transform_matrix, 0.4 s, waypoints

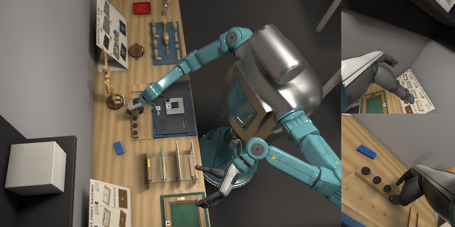R 568 -281 81, -1 0 -100, 96 -29 -1, 22, tips 15 21 124, 16 72 125, 6 43 74. L 510 310 608, 79 -37 -49, -37 -92 11, 96, tips 15 12 123, 21 -106 124, 4 -106 125. Base. Camera 705 472 1591, -19 -40 -90, -92 38 3
right matrix: 0.292 0.956 -0.008 0.568 0.956 -0.292 0.004 -0.281 0.002 -0.009 -1.000 0.081; gripper: 0.022; thumb: 0.015 0.021 0.124; index: 0.016 0.072 0.125; middle: 0.006 0.043 0.074
left matrix: 0.495 -0.367 0.787 0.510 -0.095 -0.924 -0.371 0.310 0.864 0.109 -0.492 0.608; gripper: 0.096; thumb: 0.015 0.012 0.123; index: 0.021 -0.106 0.124; middle: 0.004 -0.106 0.125
base: 0.000 0.000 0.000

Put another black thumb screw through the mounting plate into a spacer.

right matrix: 0.293 0.956 -0.005 0.578 0.956 -0.293 0.004 -0.271 0.002 -0.006 -1.000 0.049; thumb: 0.015 0.020 0.124; index: 0.015 0.072 0.125; middle: 0.006 0.044 0.075
left matrix: 0.497 -0.366 0.787 0.510 -0.094 -0.924 -0.370 0.310 0.862 0.110 -0.494 0.608
